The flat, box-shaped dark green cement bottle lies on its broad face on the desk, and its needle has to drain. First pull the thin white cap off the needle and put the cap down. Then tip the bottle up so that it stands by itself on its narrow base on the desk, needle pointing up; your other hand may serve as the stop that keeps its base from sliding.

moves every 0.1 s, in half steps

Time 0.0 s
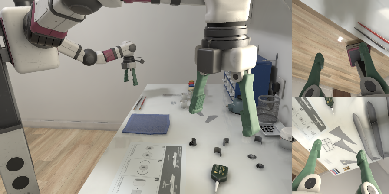C520 R530545336500600500556500417100e472485360 L472592572500600500556500417100e424543536

hold
R500506500 L500506500
R500518500e500518500 L500518500e500518500
R500530500e501530502 L500530500e500534500
R500530500e501532502 L500530500e500536500
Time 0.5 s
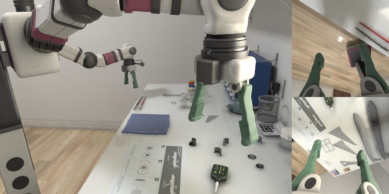C520 R530550336500600500556500417100e472489360 L472596572500600500556500417100e424546536

R500518500e500520500 L501520502e500522500
R500506500
hold
R498500501
hold
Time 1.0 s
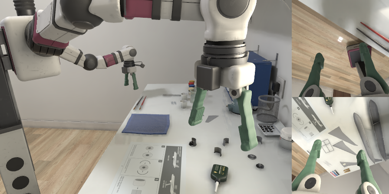C520 R530551336500600500556500417100e472492360 L472598572500600500556500417100e424549536

hold
R508518516503494496468
R514536533506488495500
R519552549510482493500
R524564559513480489500
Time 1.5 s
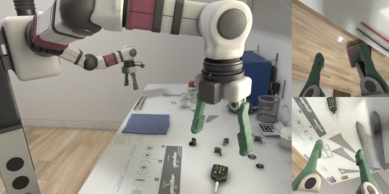C520 R533560345504600505564502423089e472495359 L472598572500600500556500417100e424549536

R526568563514478489500
R526568563512478488500
R526568563512478488500
R526568563514478489500
R526568563514478489500
